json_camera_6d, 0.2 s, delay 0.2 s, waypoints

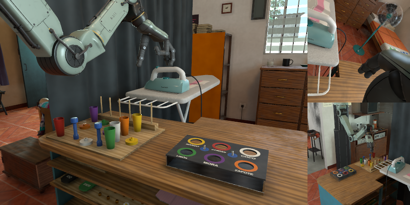R 4 -165 873, 1 97 23, 90 -11 43, 115, tips 19 -13 147, 30 125 149, 8 126 150, -14 48 85. Base. Camera 349, -1 -97 -23
{"arm": {"position": [0.004, -0.165, 0.873], "rotation": [-0.440, -0.205, 0.874, 0.898, -0.114, 0.425], "gripper": 0.115, "thumb": [0.019, -0.013, 0.147], "index": [0.030, 0.125, 0.149], "middle": [0.008, 0.126, 0.150], "ring": [-0.014, 0.048, 0.085]}, "base": [0.000, 0.000, 0.000]}

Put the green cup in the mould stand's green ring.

{"arm": {"position": [0.004, -0.170, 0.870], "rotation": [-0.440, -0.205, 0.874, 0.898, -0.113, 0.425], "gripper": 0.110, "thumb": [0.019, -0.008, 0.148], "index": [0.030, 0.117, 0.150], "middle": [0.008, 0.121, 0.150], "ring": [-0.013, 0.048, 0.081]}, "base": [0.000, 0.000, 0.000]}
